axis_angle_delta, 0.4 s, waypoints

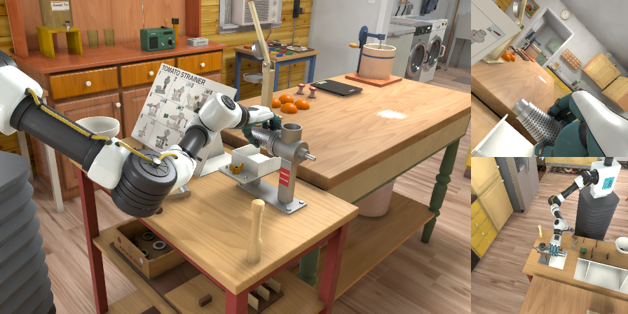R 521 -589 169, 41 -27 -87, 81 -33 49, 36, tips 16 20 124, 21 71 125, 4 72 125, -12 73 122, -27 72 109. Base. Camera -540 -807 620, 87 24 -43, 29 -96 4

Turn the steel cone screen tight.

position: 0.0 0.0 0.2; rotation: -0.48 -0.88 -0.02 14.8; gripper: 2.2; thumb: 0.2 4.3 -1.8; index: -0.1 -2.3 -0.8; middle: 0.0 -1.3 -0.4; ring: 0.0 -0.7 -0.1; little: 0.0 -0.3 0.0
base: 0.0 0.0 0.0
